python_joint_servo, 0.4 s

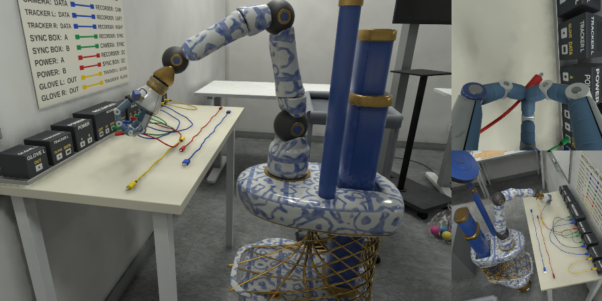R joints -26 5 1 112 5 24 54, 527 245 879, 54 31 -78, 77 -56 30, 1, tips 0 -9 133, 6 3 130, -7 6 134. Torso joints 301. Base. Camera 74 1070 1156, 18 -92 -35, -98 -19 1
arm.servo_j([-0.449, 0.094, 0.018, 1.954, 0.084, 0.427, 0.936])
arm.gripper.move(0.001)
arm.move_thumb(0.000, -0.009, 0.133)
arm.move_index(0.006, 0.003, 0.130)
arm.move_middle(-0.007, 0.006, 0.134)
torso.move(0.301)
base.move(0.000, 0.000, 0.000)

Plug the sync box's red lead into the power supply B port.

arm.servo_j([-0.642, 0.171, -0.157, 1.912, -0.404, 0.424, 1.666])
arm.gripper.move(0.000)
arm.move_thumb(0.000, -0.001, 0.128)
arm.move_index(-0.001, -0.001, 0.126)
arm.move_middle(0.003, -0.002, 0.125)
